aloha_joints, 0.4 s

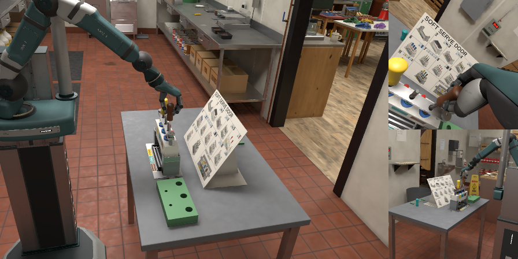R joints -81 23 105 15 0, 137 576 1127, 0 -1 -100, 16 99 -1, 16, tips 15 30 124, 21 62 125, 4 60 125. Torso joints 748. Base. Camera 1301 288 1714, -83 28 -49, 28 96 7
[-1.412, 0.408, 1.841, 0.254, -0.003, 0.17, 0.015, 0.030, 0.124, 0.021, 0.062, 0.125, 0.004, 0.060, 0.125, 0.748, 0.000, 0.000, 0.000]

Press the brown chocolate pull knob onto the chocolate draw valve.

[-1.411, 0.407, 1.849, 0.244, -0.004, 0.01, 0.016, 0.042, 0.121, 0.020, 0.054, 0.122, 0.004, 0.057, 0.124, 0.748, 0.000, 0.000, 0.000]
